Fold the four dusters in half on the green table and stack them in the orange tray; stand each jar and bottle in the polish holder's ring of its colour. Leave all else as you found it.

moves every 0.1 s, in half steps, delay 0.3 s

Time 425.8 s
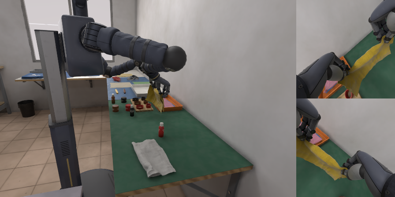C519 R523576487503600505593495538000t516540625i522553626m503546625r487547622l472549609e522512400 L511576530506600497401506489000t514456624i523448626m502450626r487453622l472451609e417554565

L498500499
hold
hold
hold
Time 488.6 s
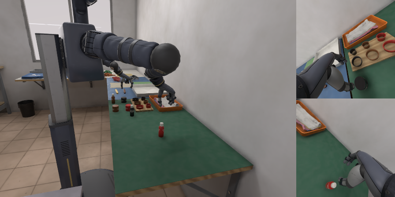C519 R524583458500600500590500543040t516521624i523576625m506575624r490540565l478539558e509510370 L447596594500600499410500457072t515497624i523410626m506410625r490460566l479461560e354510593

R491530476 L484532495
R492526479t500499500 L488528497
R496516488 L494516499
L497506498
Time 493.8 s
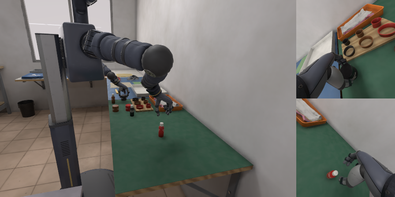C519 R521591451500600500590500543044t515518624i523576625m506577626r490540566l479539560e505511365 L443614593500600500410500457045t515485624i524424625m506425625r490458556l478458551e358515594

L543484507
L544490505
L543494507
L541498506
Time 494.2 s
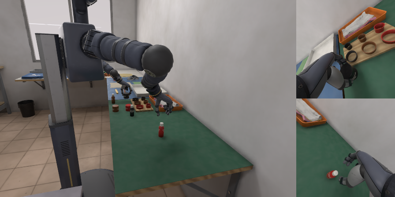C519 R521591451500600500590500543044t515518624i523576625m506577626r490540566l479539560e505511365 L450610594500600499410500457045t515485624i524424625m506425625r490458556l478458551e363516595

L539498505
L537498504
L536498503e532504505
L531500502e530502504
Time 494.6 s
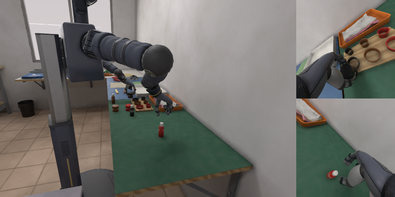C519 R521591451500600500590500543044t515518624i523576625m506577626r490540566l479539560e505511365 L461609596500600499410500457045t515485624i524424625m506425625r490458556l478458551e370518596

L526504504e527506502
L522508502e523510500
L518512501e519510500
L513510501e514508499
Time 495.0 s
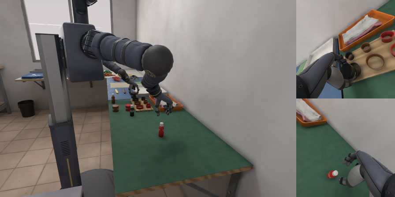C519 R521591451500600500590500543044t515518624i523576625m506577626r490540566l479539560e505511365 L467609596500600499410500457045t515485624i524424625m506425625r490458556l478458551e376519597

Le507504500
hold
hold
hold
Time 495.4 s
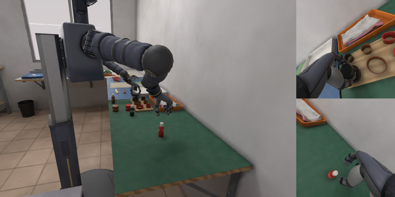C519 R521592451500600500590500543044t515518624i523576625m506577626r490540566l479539560e505511365 L470612597500600499410500457045t515485624i524424625m506425625r490458556l478458551e380521597

hold
L499498502
hold
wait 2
L499500497
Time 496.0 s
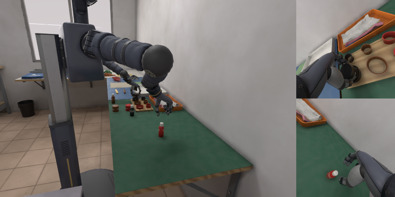C519 R521591451500600500590500543044t515518624i523576625m506577626r490540566l479539560e505511365 L469611597500600499410500457045t515485624i524424625m506425625r490458556l478458551e379521597

L499502497
L499506497
L501506498
L501508498
L501510498
L498512499
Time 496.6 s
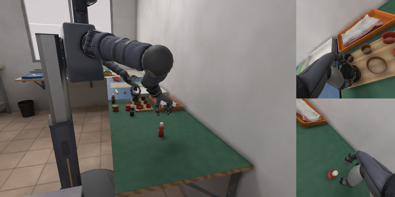C519 R521591451500600500590500543044t515518624i523576625m506577626r490540566l479539560e505511365 L469612597500600499410500457045t515485624i524424625m506425625r490458556l478458551e380522597

L498514499
L500514500
L500512500
L500512500
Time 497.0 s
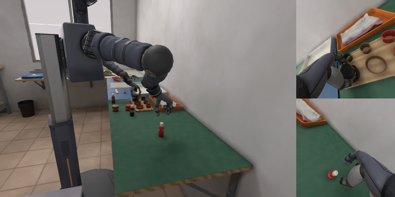C519 R521591451500600500590500543044t515518624i523576625m506577626r490540566l479539560e505511365 L469615596500600499410500457045t515485624i524424625m506425625r490458556l478458551e380523596

L501510498
L498510499
hold
hold
